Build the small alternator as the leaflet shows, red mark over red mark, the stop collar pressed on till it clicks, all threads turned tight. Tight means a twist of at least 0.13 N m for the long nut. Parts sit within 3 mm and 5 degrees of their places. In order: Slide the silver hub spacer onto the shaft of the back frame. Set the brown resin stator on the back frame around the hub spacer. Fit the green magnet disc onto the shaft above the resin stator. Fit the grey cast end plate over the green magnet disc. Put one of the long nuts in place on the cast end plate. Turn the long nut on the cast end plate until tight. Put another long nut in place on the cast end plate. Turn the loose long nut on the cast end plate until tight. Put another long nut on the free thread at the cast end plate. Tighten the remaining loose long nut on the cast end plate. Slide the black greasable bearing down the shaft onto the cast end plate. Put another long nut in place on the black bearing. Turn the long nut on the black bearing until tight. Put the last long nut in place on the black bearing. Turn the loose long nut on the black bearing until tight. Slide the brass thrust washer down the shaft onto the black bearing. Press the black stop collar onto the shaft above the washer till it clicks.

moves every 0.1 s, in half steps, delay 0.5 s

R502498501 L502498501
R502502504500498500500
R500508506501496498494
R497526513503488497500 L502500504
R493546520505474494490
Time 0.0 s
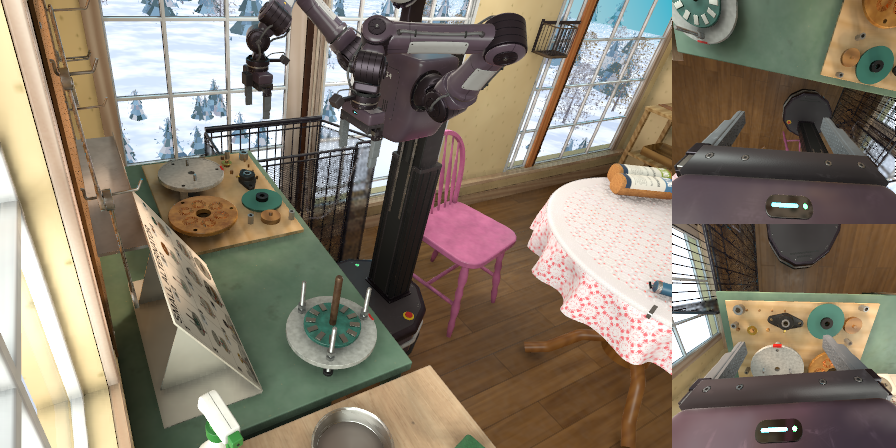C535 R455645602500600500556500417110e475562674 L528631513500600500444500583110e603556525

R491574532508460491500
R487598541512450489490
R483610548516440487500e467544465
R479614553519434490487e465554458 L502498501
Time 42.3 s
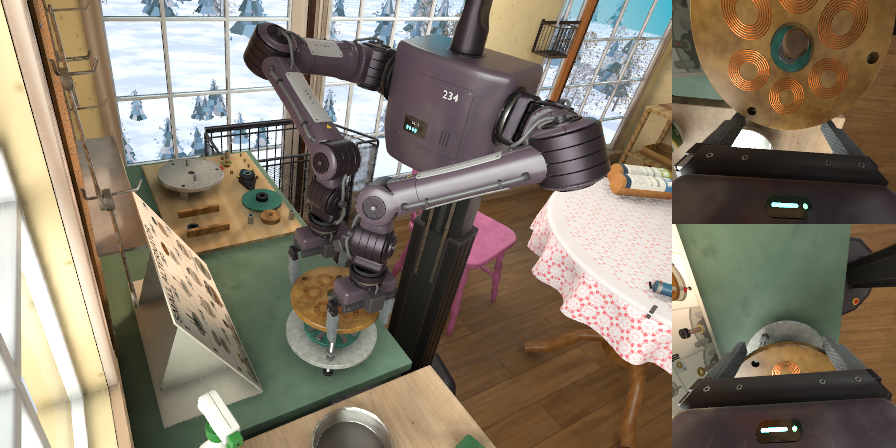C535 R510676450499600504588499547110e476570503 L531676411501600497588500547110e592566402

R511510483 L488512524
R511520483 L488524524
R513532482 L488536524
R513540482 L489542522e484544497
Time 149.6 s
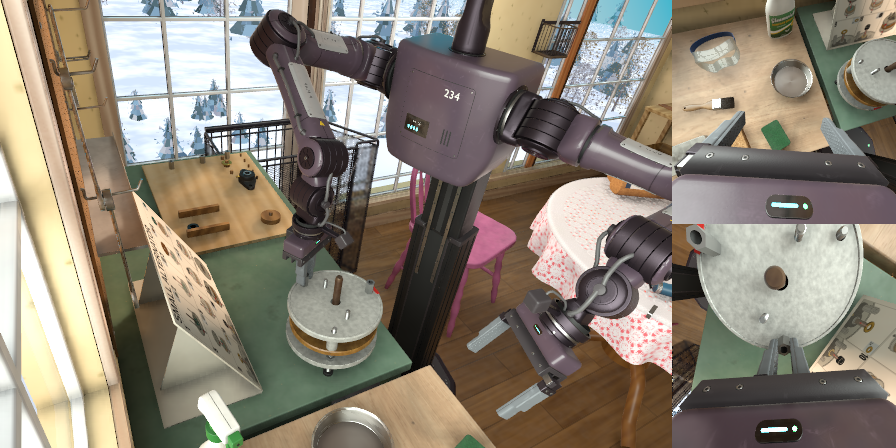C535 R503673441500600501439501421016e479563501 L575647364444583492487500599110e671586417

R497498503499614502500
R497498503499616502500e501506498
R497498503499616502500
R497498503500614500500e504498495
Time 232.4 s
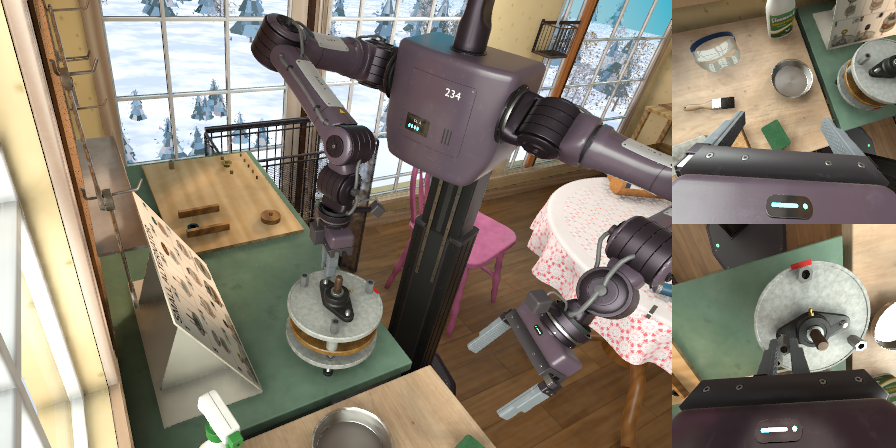C535 R515666441500600500533500406016e479565500 L575647364444583492487500599110e671586417

hold
hold
R499498504
R495498506
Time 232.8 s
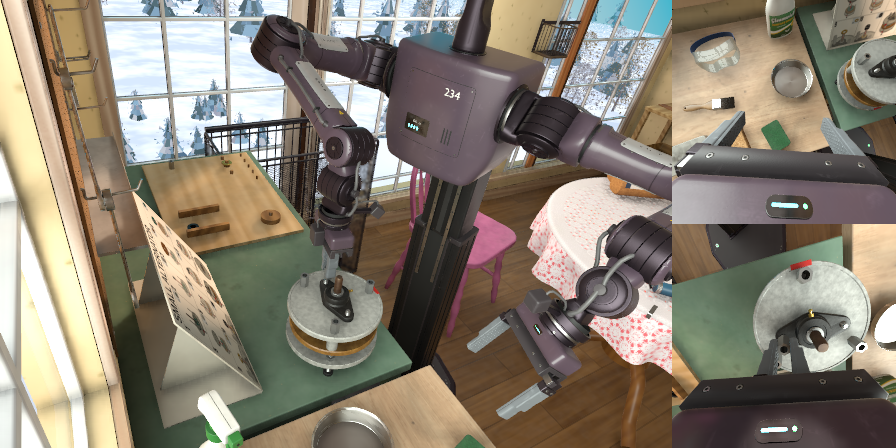C535 R515666441501600500533500406016e479565499 L575647364444583492487500599110e671586417

hold
hold
hold
hold
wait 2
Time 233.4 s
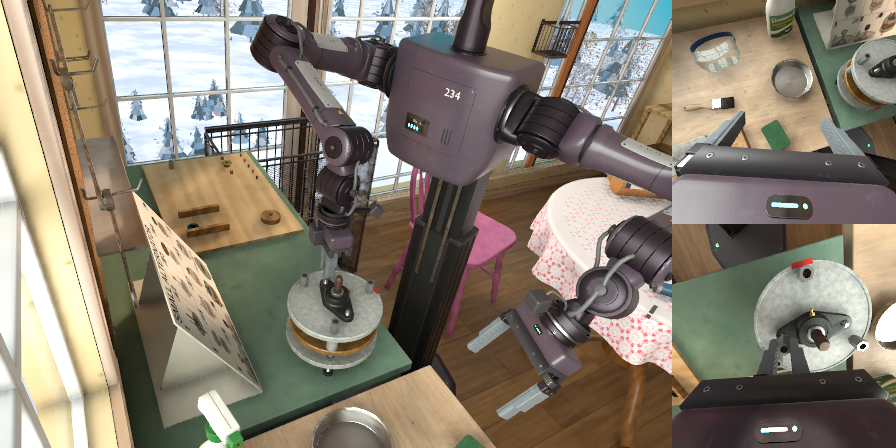C535 R514666442500600500533500406016e479565500 L575647364444583492487500599110e671586417

R502500504
R502502501
R502506501
R500508503
R500510503
R500510503
R499508504
R502504504
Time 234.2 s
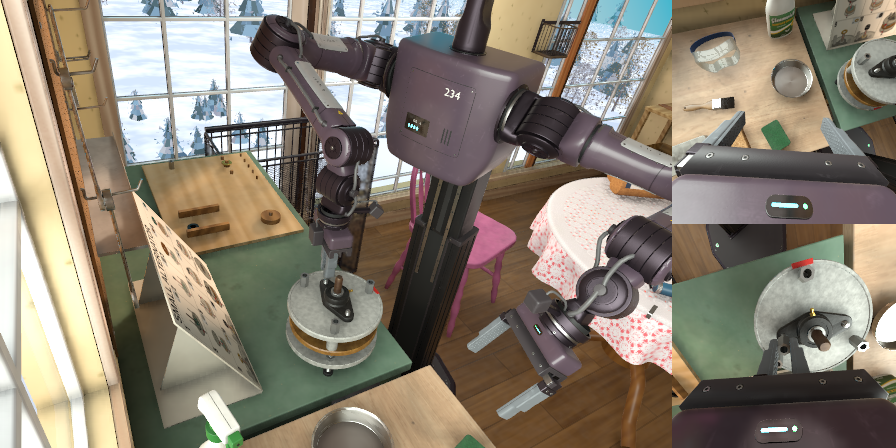C535 R515666441500600500533500406016e479565500 L575647364444583492487500599110e671586417

hold
hold
hold
R503502503500548500500
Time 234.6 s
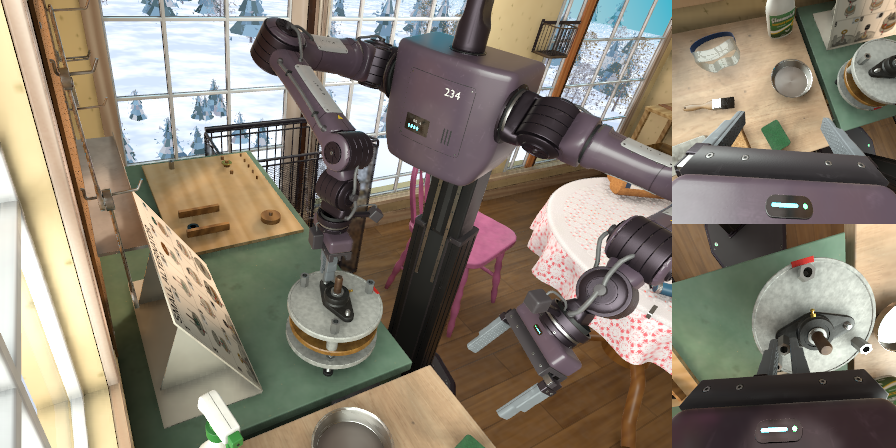C535 R514668441500600500533500406016e479567499 L575647364444583492487500599110e671586417

R503502503500596500500
R503502503500614500500
R503502503498616499500e498514499
R503502503498616499500
R503502503500616500500e504500495
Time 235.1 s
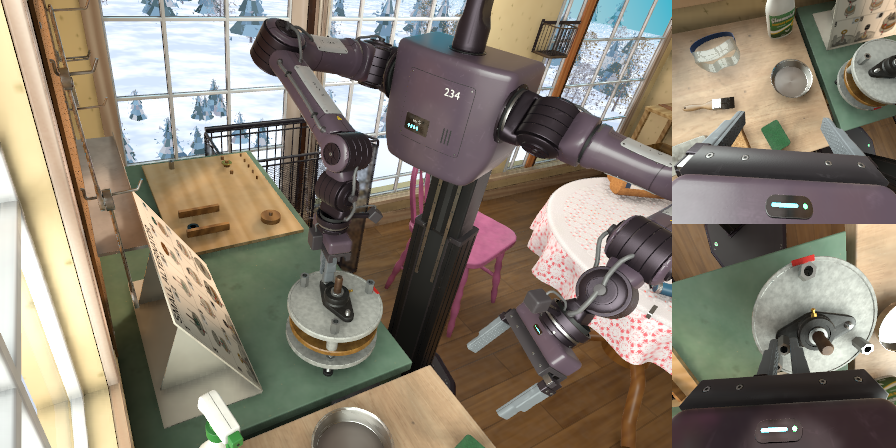C535 R514669441500600500533500406016e479567499 L575647364444583492487500599110e671586417

R502502501498616499500
R502502501498616499500e504500495
R502502501498616499500e504500495
R502502501499616502500e504498495
